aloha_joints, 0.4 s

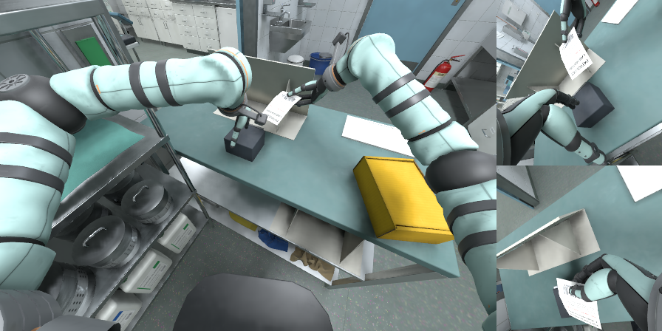R joints 77 40 -35 74 108 -91 156, 651 -63 1073, 18 94 -28, 30 -32 -90, 0, tips 13 36 104, 18 46 105, 3 43 104. L joints 97 50 -68 110 102 -107 99, 507 79 1033, -8 16 -98, -97 20 11, 81, tips 12 10 103, 18 -88 105, 4 -90 105. Torso joints 226. Base. Camera 152 10 1343, 62 8 -78, 11 -99 -2
[1.688, 0.880, -1.194, 1.914, 1.780, -1.865, 1.728, 1.00, 0.012, 0.010, 0.103, 0.018, -0.088, 0.105, 0.004, -0.090, 0.105, 1.343, 0.694, -0.610, 1.283, 1.890, -1.593, 2.718, 0.00, 0.013, 0.036, 0.104, 0.018, 0.046, 0.105, 0.003, 0.043, 0.104, 0.226, 0.000, 0.000, 0.000]

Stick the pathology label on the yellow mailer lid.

[1.689, 0.880, -1.195, 1.916, 1.780, -1.867, 1.731, 1.00, 0.013, 0.011, 0.103, 0.018, -0.089, 0.104, 0.004, -0.090, 0.105, 1.342, 0.696, -0.610, 1.287, 1.890, -1.594, 2.720, 0.00, 0.013, 0.044, 0.101, 0.017, 0.041, 0.104, 0.004, 0.040, 0.102, 0.226, -0.002, 0.014, -0.229]
